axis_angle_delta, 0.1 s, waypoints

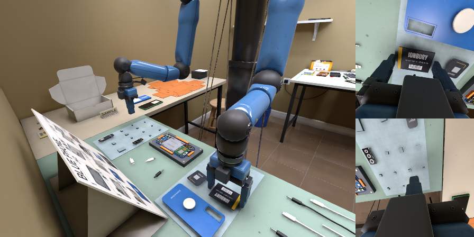R 451 -294 901, 0 0 -100, 0 -100 0, 0. L 501 279 824, 0 0 -100, 7 -100 0, 90. Base. Camera 834 442 1252, -61 -64 -46, -70 71 -6

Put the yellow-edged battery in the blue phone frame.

left position: 0.0 0.0 0.0; rotation: -0.94 0.27 -0.21 0.3; gripper: 7.5
base: 0.0 0.0 0.0
